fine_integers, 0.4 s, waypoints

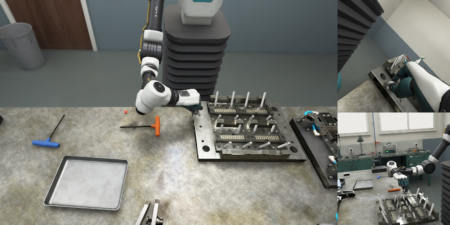R 449 -49 59, -5 40 -92, -32 86 39, 0, tips 15 41 124, 17 51 125, 7 45 63, -10 43 56, -22 42 51. Camera 1022 -208 686, -66 6 -75, 5 100 5
44936,-4876,5856,-5164,30077,6417,0,1494,4054,12367,1670,5107,12495,654,4498,6250,-999,4294,5612,-2175,4161,5097

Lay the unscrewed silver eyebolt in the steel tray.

45176,-4549,7390,-4533,30241,5162,0,1594,5154,11967,1875,3996,12078,654,4499,6239,-1009,4339,5606,-2105,4084,5167
